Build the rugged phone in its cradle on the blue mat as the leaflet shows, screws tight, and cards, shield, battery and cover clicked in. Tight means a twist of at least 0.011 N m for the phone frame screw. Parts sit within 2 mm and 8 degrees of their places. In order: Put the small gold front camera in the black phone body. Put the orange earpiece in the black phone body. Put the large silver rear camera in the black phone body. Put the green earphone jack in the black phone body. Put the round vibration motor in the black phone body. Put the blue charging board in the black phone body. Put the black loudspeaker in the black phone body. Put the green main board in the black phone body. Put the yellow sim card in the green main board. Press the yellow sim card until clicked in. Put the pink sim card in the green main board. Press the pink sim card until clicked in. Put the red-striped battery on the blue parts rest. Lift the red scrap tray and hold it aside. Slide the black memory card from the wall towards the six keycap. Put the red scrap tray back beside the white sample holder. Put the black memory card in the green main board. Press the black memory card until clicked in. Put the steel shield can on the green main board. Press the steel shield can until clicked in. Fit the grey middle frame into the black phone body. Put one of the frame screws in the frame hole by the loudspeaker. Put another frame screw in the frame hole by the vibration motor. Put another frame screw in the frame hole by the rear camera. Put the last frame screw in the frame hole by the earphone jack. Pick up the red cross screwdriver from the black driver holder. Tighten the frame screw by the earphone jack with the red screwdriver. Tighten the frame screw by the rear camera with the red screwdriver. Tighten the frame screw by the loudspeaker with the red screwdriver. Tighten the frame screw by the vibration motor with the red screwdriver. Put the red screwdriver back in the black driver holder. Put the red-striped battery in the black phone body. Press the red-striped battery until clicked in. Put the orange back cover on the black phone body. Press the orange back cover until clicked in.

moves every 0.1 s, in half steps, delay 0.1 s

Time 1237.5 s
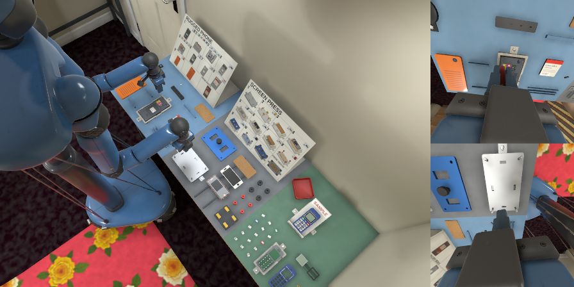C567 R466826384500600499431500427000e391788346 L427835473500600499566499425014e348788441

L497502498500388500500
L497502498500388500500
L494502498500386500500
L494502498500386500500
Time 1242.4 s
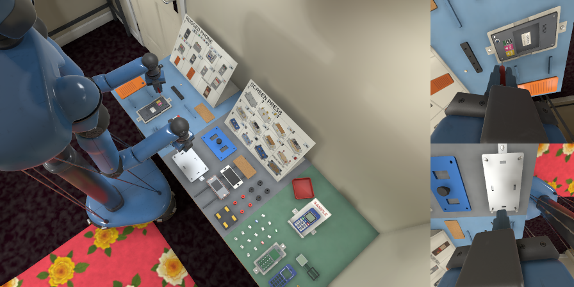C567 R465826384500600499431500427000e391788346 L427835472500600500400500490014e347788441

L495508497500586500500
L495508497500566500500
L495508497500532500500
hold
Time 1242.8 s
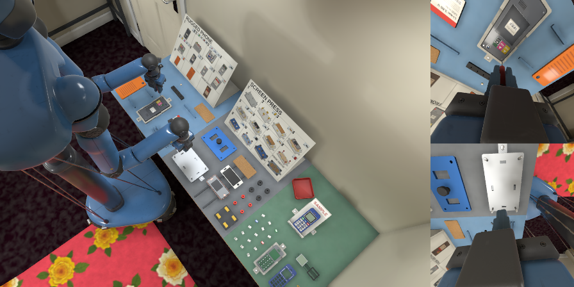C567 R465826384500600499431500427000e391788346 L426835472500600501409500541014e347788441

hold
L498498499
L499498497499494502500
L501500496500454500500
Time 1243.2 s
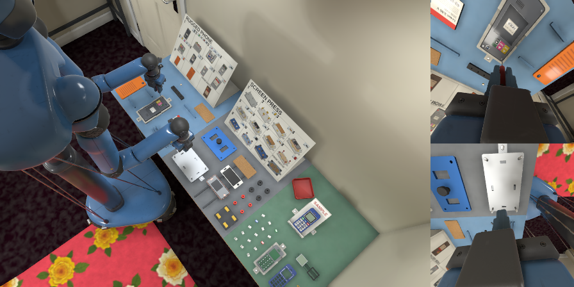C567 R465826384500600499431500427000e391788346 L426835472500600500409500542014e347788441

L498502496500410500500
L498502496500392500500
L499502497500388500500
L501502498500388500500
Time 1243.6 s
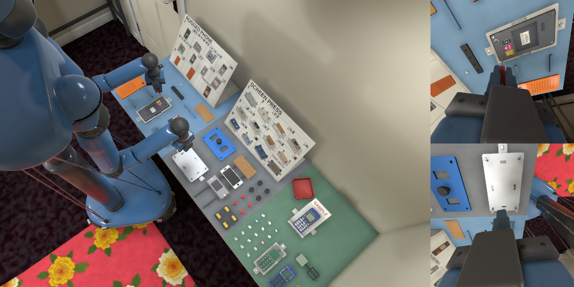C567 R466826384500600499431500427000e391788346 L427835472500600500403500476014e347788441

L500502500500388500500
L498502499500388500500
L498502499500386500500
L498502499500388500500
